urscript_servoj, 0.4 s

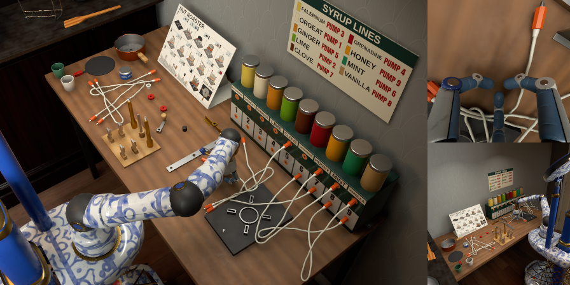R joints 50 66 73 93 121 -71 -143, 554 -31 22, -4 11 -99, 100 -6 -4, 20, tips 0 -18 132, 15 9 132, -15 9 132. Torso joints 513. Base. Camera -22 -772 1324, 38 53 -76, 81 -59 0
servoj([0.8675, 1.1461, 1.2655, 1.6197, 2.1206, -1.2370, -2.4972])
rq_move(220)
set_thumb([0.000, -0.018, 0.132])
set_index([0.015, 0.009, 0.132])
set_middle([-0.015, 0.009, 0.132])
set_torso([0.513])
set_base([0.000, 0.000, 0.0000])

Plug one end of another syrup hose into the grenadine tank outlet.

servoj([0.7690, 1.1839, 1.2581, 1.4239, 2.3500, -1.3457, -2.1935])
rq_move(219)
set_index([0.016, 0.009, 0.133])
set_middle([-0.016, 0.009, 0.133])
set_base([0.000, 0.000, 0.0001])
